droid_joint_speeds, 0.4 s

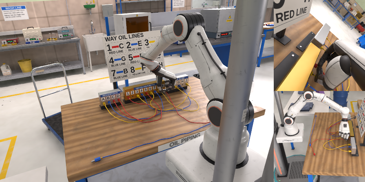R joints 3 35 89 -63 77 90, 656 -166 44, -4 0 -100, -8 -100 0, 0, tips 23 57 155, 26 76 157, 9 64 90, -14 61 80, -31 59 73. Torso joints 530. Base. Camera -306 532 590, 82 -41 -41, -47 -88 -6

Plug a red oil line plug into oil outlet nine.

[0.00, 0.04, -0.06, 0.00, 0.02, -0.02, 1.00, 0.000, 0.008, -0.003, 0.002, -0.007, -0.004, 0.000, 0.000, 0.000, 0.000, 0.000, 0.000, 0.000, 0.000, 0.000, 0.000, 0.000, 0.000, 0.000]
